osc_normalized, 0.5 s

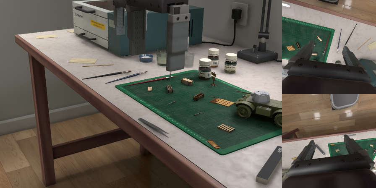R 341 -279 214, 0 0 -100, 0 100 0, 94. L 533 106 154, 0 0 -100, 0 100 0, 94. Camera 3 -748 374, 52 77 -37, 83 -55 0

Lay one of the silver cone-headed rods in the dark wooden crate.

[0.003, -0.004, -0.308, 0.000, 0.000, 0.000, -1.00, 0.003, 0.004, -0.318, 0.000, 0.000, 0.000, -1.00]
